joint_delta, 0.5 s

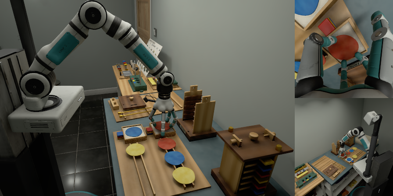R joints -14 39 101 -1 42 -2, 584 129 58, -3 -1 -100, 96 28 -3, 67, tips 0 -41 147, 93 -31 143, 24 33 146, -25 35 147, -95 -31 143. Torso joints 752. Base. Camera 543 -783 647, -4 90 -44, 100 4 -1

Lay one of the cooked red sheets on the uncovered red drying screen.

R501511500504487496485t500505499i500500500m497497499r503495499l500500500 B500500500
